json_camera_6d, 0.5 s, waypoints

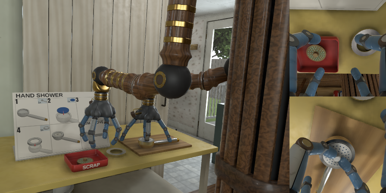R 6 218 1170, -6 99 13, -10 -13 99, 13, tips 0 -16 162, 121 0 174, 0 16 162, -122 0 175. L -201 190 1022, -6 99 13, 20 -11 97, 108, tips 0 64 179, 64 0 179, 0 -63 179, -63 0 179. Camera 416, 6 -99 -13
{"right": {"position": [0.006, 0.218, 1.170], "rotation": [-0.993, -0.043, -0.106, -0.100, -0.131, 0.986], "gripper": 0.013, "thumb": [0.000, -0.016, 0.162], "index": [0.121, 0.000, 0.174], "middle": [0.000, 0.016, 0.162], "ring": [-0.122, 0.000, 0.175]}, "left": {"position": [-0.201, 0.190, 1.022], "rotation": [-0.978, -0.086, 0.189, 0.198, -0.113, 0.974], "gripper": 0.108, "thumb": [0.000, 0.064, 0.179], "index": [0.064, 0.000, 0.179], "middle": [0.000, -0.063, 0.179], "ring": [-0.063, 0.000, 0.179]}}

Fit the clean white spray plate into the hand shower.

{"right": {"position": [0.010, 0.187, 1.167], "rotation": [-0.993, -0.054, -0.107, -0.100, -0.130, 0.986], "gripper": 0.038, "thumb": [0.000, -0.029, 0.162], "index": [0.138, 0.000, 0.164], "middle": [0.000, 0.028, 0.163], "ring": [-0.138, 0.000, 0.164]}, "left": {"position": [-0.201, 0.190, 1.022], "rotation": [-0.978, -0.086, 0.188, 0.198, -0.113, 0.974], "gripper": 0.108, "thumb": [0.000, 0.064, 0.179], "index": [0.064, 0.000, 0.179], "middle": [0.000, -0.064, 0.179], "ring": [-0.064, 0.000, 0.179]}}
